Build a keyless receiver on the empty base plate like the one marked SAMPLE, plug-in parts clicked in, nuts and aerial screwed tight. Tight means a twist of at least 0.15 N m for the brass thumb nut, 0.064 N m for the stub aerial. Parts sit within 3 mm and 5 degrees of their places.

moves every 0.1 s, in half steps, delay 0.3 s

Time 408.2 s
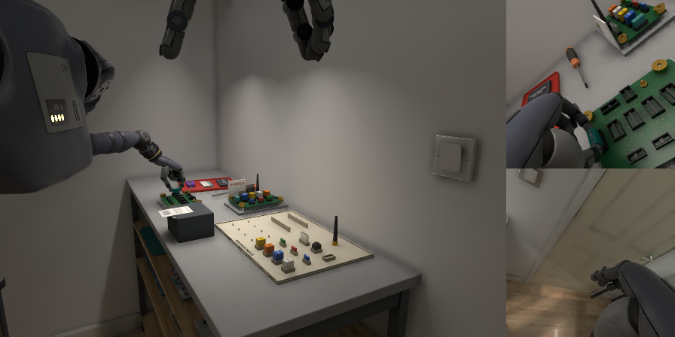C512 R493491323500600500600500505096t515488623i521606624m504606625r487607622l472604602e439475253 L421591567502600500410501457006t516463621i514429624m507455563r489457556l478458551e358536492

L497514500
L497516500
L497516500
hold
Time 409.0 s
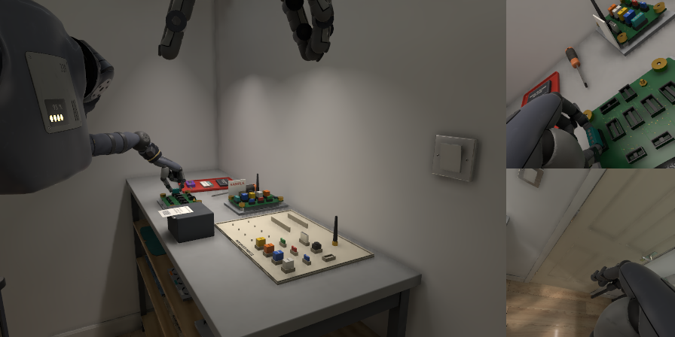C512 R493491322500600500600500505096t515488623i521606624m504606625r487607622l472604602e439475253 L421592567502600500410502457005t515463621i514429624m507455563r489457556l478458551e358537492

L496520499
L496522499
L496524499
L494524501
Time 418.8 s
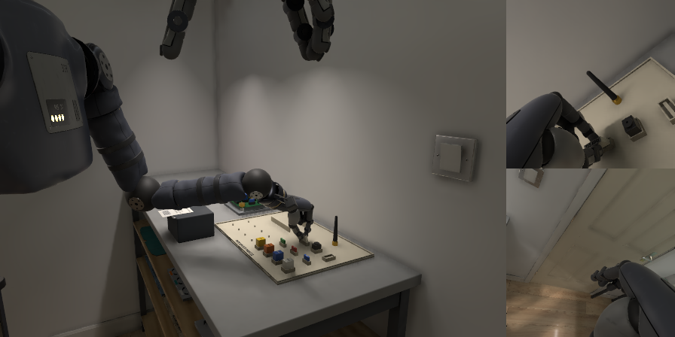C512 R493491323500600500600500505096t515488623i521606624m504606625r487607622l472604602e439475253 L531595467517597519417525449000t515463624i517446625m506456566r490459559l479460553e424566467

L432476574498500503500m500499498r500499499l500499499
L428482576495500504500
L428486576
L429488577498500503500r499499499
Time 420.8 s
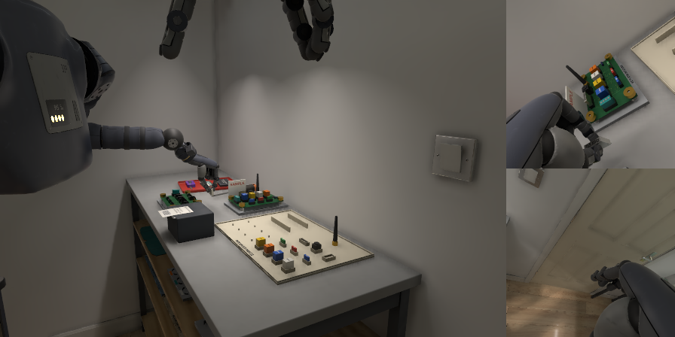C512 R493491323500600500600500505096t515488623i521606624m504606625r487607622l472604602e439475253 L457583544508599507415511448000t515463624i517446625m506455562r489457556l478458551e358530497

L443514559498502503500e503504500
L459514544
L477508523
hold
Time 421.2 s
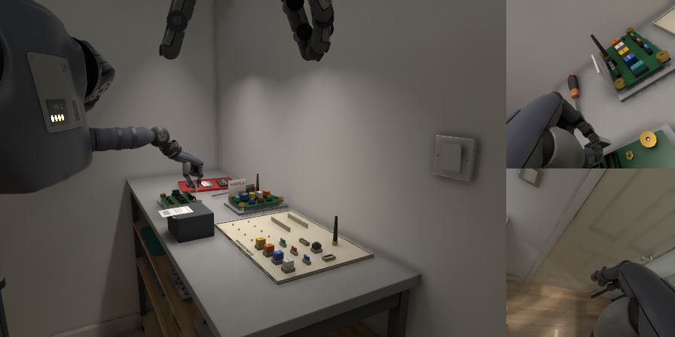C512 R493491323500600500600500505096t515488623i521606624m504606625r487607622l472604602e439475253 L441585560507600504415508448000t515463624i517446625m506455562r489457556l478458551e357533494

hold
L501500498
L500502500500498503500
L503504500505498506500
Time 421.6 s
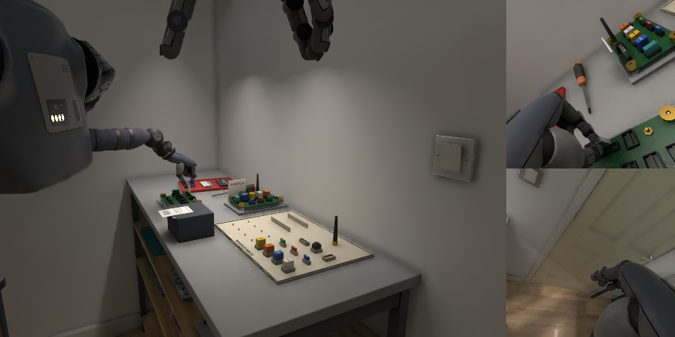C512 R493491323500600500600500505096t515488623i521606624m504606625r487607622l472604602e439475253 L436586564506600504415507449000t515463624i517446625m506455562r489457556l478458551e357533494

L505506496511498508500
L505508496513498510500
L504508495512498511500t503484495
L502504497508500509500
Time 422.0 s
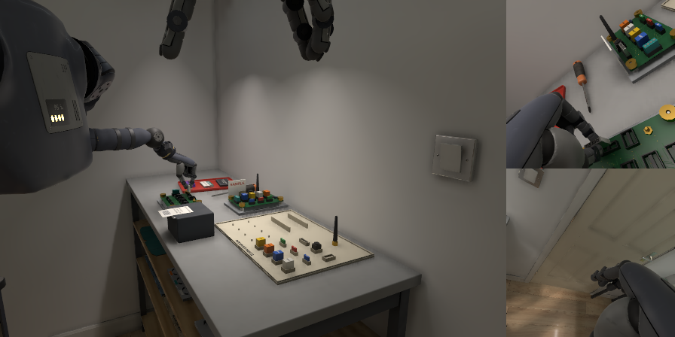C512 R493491323500600500600500505096t515488623i521606624m504606625r487607622l472604602e439475253 L437587564503600507415506448000t515463624i517446625m506455562r489457556l478458551e357533494

L500500500503500502500
L500500500
hold
hold
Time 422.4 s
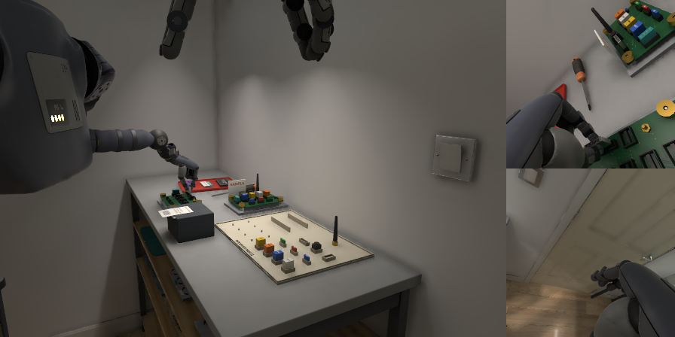C512 R493491323500600500600500505096t515488623i521606624m504606625r487607622l472604602e439475253 L437588564496599514415504447000t515463624i517446625m506455562r489457556l478458551e357533494

L500500500500502500500
L500502500502504501500
L500504500
L500504500
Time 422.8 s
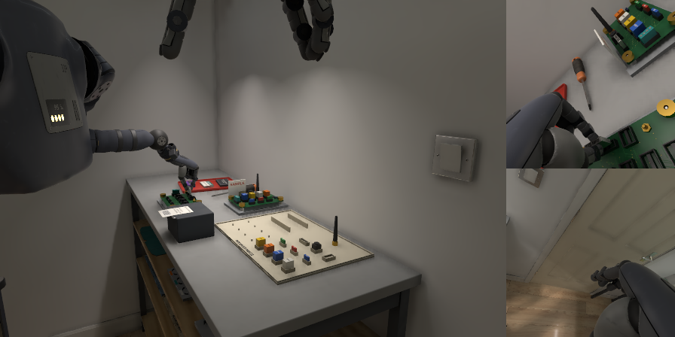C512 R493491323500600500600500505096t515488623i521606624m504606625r487607622l472604602e439475253 L437588564497599514415505448000t516463624i517446625m506455562r489457556l478458551e357533494

hold
hold
hold
L499502502
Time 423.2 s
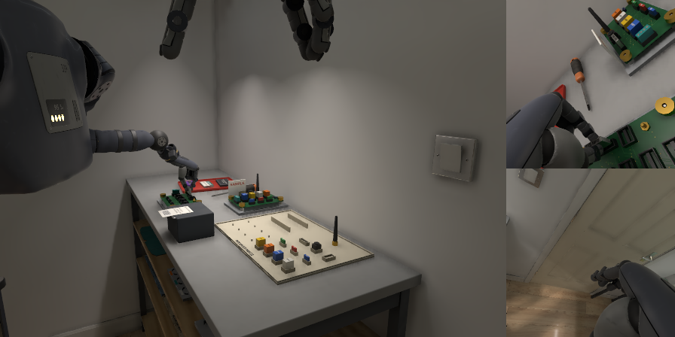C512 R493491323500600500600500505096t515488623i521606624m504606625r487607622l472604602e439475253 L437589564496599515414504449000t516463624i517446625m506455562r489457556l478458551e357533494

hold
hold
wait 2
L500498500
hold
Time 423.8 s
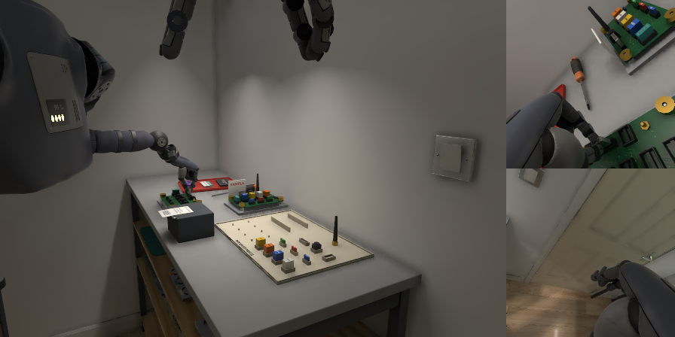C512 R493491323500600500600500505096t515488623i521606624m504606625r487607622l472604602e439475253 L437589564496599515414504449000t516463624i517446625m506455562r489457556l478458551e357533494

hold
hold
L500500497
L500502497
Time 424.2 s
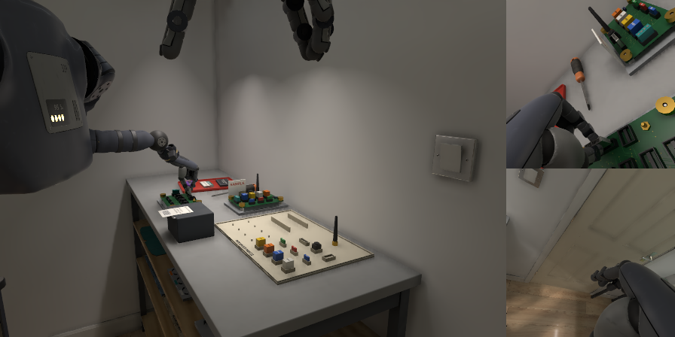C512 R493491323500600500600500505096t515488623i521606624m504606625r487607622l472604602e439475253 L437589564496599515414504449000t516463624i517446625m506455562r489457556l478458551e357533494

hold
hold
L502498501
hold
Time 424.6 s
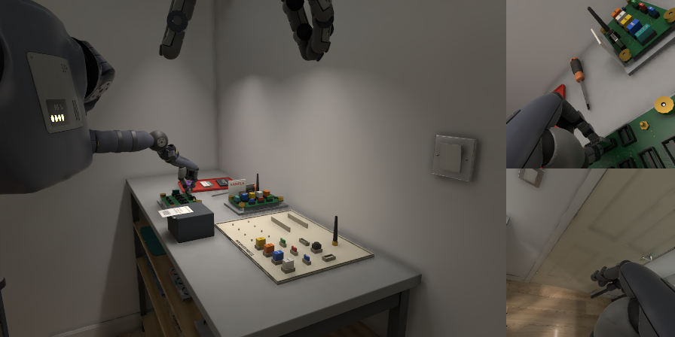C512 R493491323500600500600500505096t515488623i521606624m504606625r487607622l472604602e439475253 L437589563496599515414504449000t515463624i517446625m506455562r489457556l478458551e357533494

L499498502
hold
hold
hold
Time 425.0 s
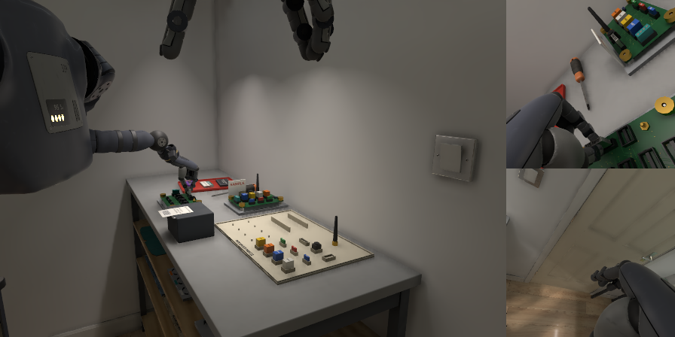C512 R493491323500600500600500505096t515488623i521606624m504606625r487607622l472604602e439475253 L437589564496599515414504449000t515463624i517446625m506455562r489457556l478458551e357533494

L500506500t503481492i503518492
L500512500t503480492
Li502519492
Li500520491
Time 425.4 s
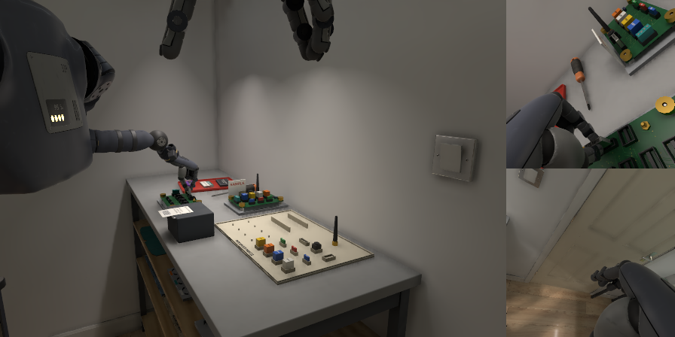C512 R493491323500600500600500505096t515488623i521606624m504606625r487607622l472604602e439475253 L437589564496599515414504449000t516462624i518446625m506455562r489457556l478458551e357533494

Li500521490
hold
Lt503478490i502525488m500500501
L497504500502500497500t506467482i507535479
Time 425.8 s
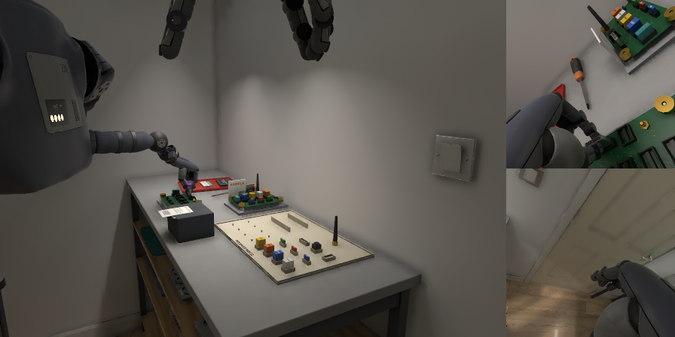C512 R493491323500600500600500505096t515488623i521606624m504606625r487607622l472604602e439475253 L437590564497599515414505449000t516461623i519446626m506455562r489457556l478458551e358533494

L496506499502500494500t506465480i507536477
L494508498502500494500t507464480i508537477
L493512500504500495500t507465480
L493514500502500497500
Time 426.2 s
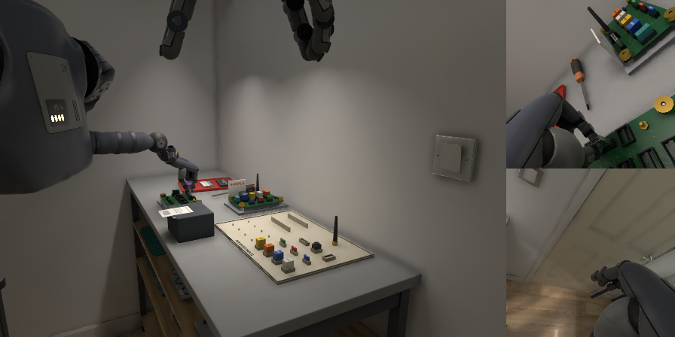C512 R493491322500600500600500505096t515488623i521606624m504606625r487607622l472604602e439475253 L437590563499599516414507449000t515461623i516446625m506455563r489457556l478458551e357534493

L493516500501500496500
hold
hold
hold
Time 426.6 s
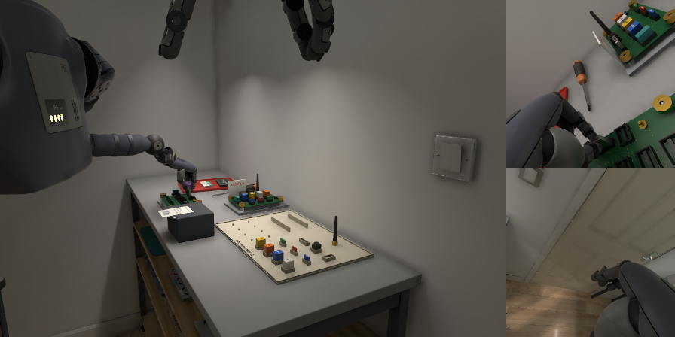C512 R493491322500600500600500505096t515488623i521606624m504606625r487607622l472604602e439475253 L437590563503598519414512450000t515460623i516445626m506455563r489457556l478458551e356535491

L493516502500500500500t508463478i510541472m500500499
L492520501501500498500t508462477
L490522500501500498500i510542471
L490524503501498498500
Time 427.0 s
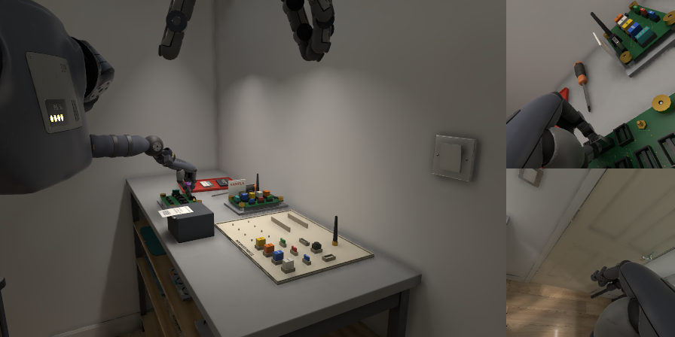C512 R493491322500600500600500505096t515488623i521606624m504606625r487607622l472604602e439475253 L437591563504598519414514450000t515460623i516445626m506455563r489457556l478458551e355536490

hold
Lt506463477
L492522504
hold
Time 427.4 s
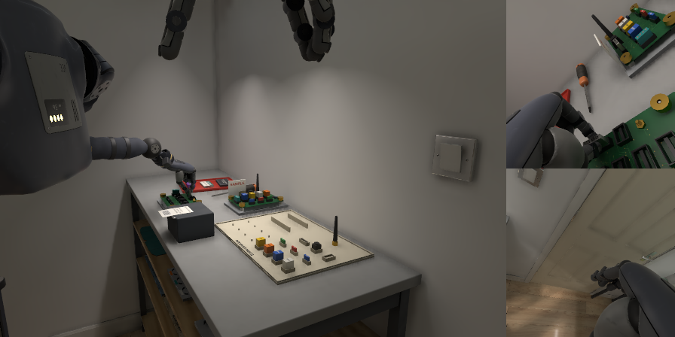C512 R493491322500600500600500505096t515488623i521606624m504606625r487607622l472604602e439475253 L436591563507597521415517450000t515459622i516444626m506455562r489457556l478458551e355537489

Lt507463477i511545469
L491524506498500499500t507462476i511546467
L489526504500500497500i511547466
L488526503501500498500t507462475i511546467
L488528506501500498500
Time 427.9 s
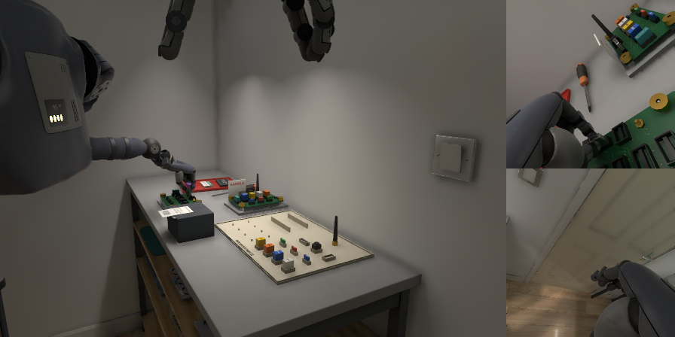C512 R493491322500600500600500505096t515488623i521606624m504606625r487607622l472604602e439475253 L436591563507597522415517450000t514458622i516444626m506455562r489457556l478458551e355537488

Lt507465477i511549465
hold
hold
hold
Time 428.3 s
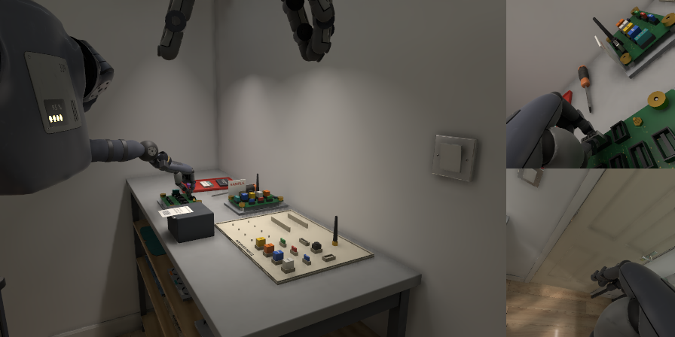C512 R493491322500600500600500505096t515488623i521606624m504606625r487607622l472604602e439475253 L436592562511596524415522451000t515453620i516439627m506455562r489457556l478458551e353537486

L492524507498498499500t506469480i511552466
L490524507500498497500
L490526507501500498500
L490526507501500498500
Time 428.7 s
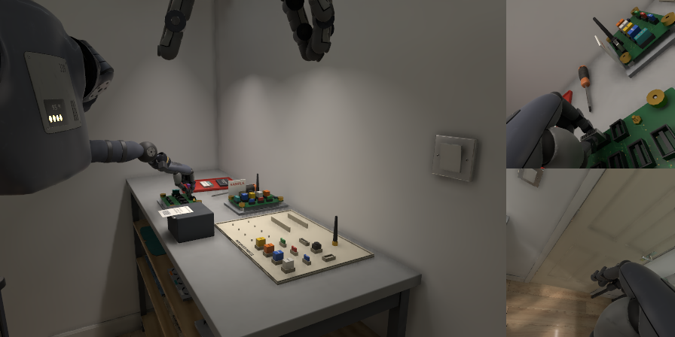C512 R493491322500600500600500505096t515488623i521606624m504606625r487607622l472604602e439475253 L435592562513596524416523451000t515452619i516438626m506455562r489457556l478458551e353538486

L491526508
hold
hold
L493524510500498500500
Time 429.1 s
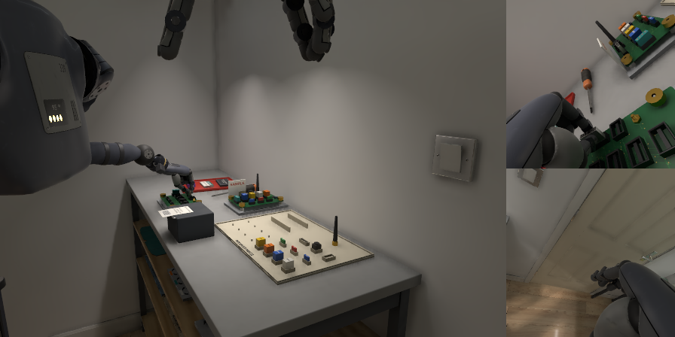C512 R493491321500600500600500505096t515488623i521606624m504606625r487607622l472604602e439475253 L435593562516595526416527452000t515449619i516437627m506455562r489457556l478458551e352538484

L491526508501500498500
L490528507501500498500
L491528508498498499500t506474482i511554466
L491528508497498500500
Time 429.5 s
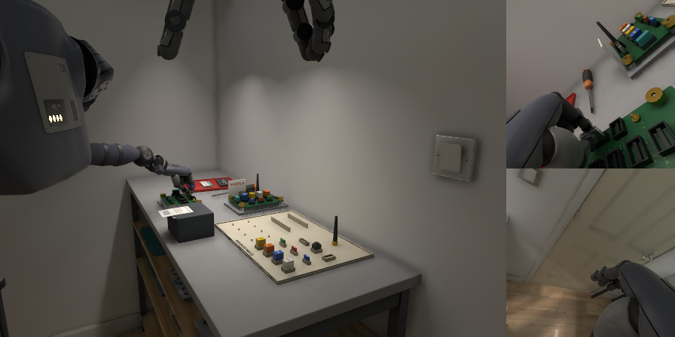C512 R493491321500600500600500505096t515488623i521606624m504606625r487607622l472604602e439475253 L435593562518594528417530453000t515448618i516436627m506455562r489457556l478458551e352538484

hold
hold
L497520510490500507500t506477485i511554468
L499516512483500510500t505479487i510553470
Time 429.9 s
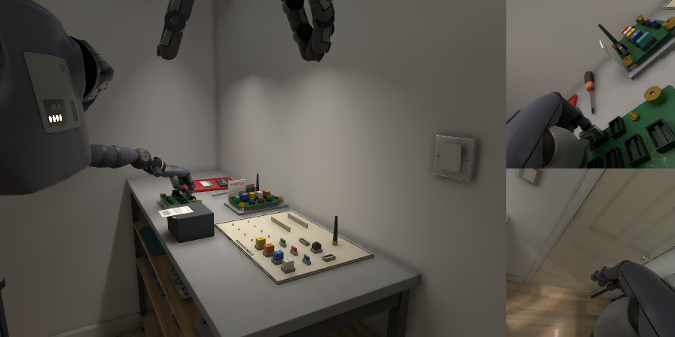C512 R493491321500600500600500505096t515488623i521606624m504606625r487607622l472604602e439475253 L434593562521593529418533454000t515447617i516434627m506455562r489457556l478458551e351538483

L500516510t505480488i510551472
L498518509494498505500t505480488i510550473
L498518509t504481488i509549474
hold
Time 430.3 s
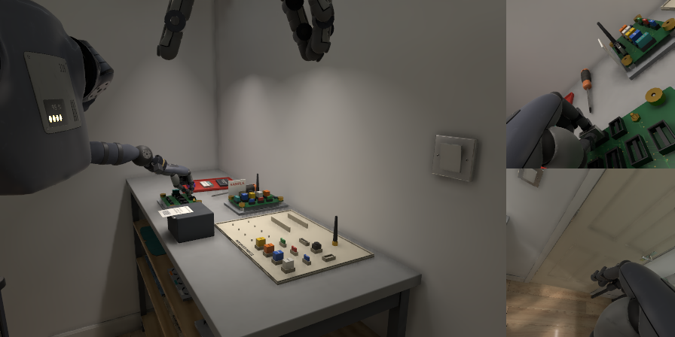C512 R493491322500600500600500505096t515488623i521606624m504606625r487607622l472604602e439475253 L434593562518596523417527452000t515448618i516435627m506455562r489457556l478458551e352536486

Lt504482490i509546477
L500512510494500505500t504484491i508543479
L502506511490500507500t503486493i507541481
L500506510491498506500i507539483
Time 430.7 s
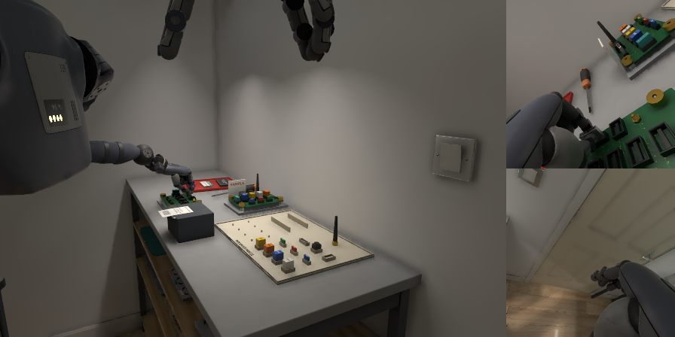C512 R493491322500600500600500505096t515488623i521606624m504606625r487607622l472604602e439475253 L435593562518596522417527452000t515449618i516436627m506455562r489457556l478458551e352536486

Lt503485493i506536484
Li506534485
Li506533485
L498510506498500503500t502485493i505531487
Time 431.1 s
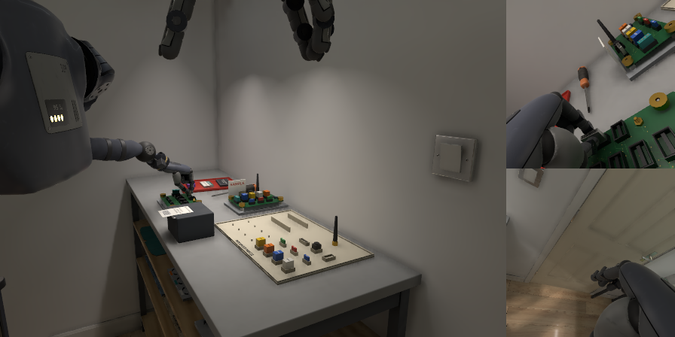C512 R493491322500600500600500505096t515488623i521606624m504606625r487607622l472604602e439475253 L435592562516597518416523450000t515453620i516439627m506455562r489457556l478458551e353535488

L500506507497500508500t502488495i505528489
L503500510494498511500t502489495i504526490
L501500508494498508500t502490496i504524491
Lt502490496i503521492
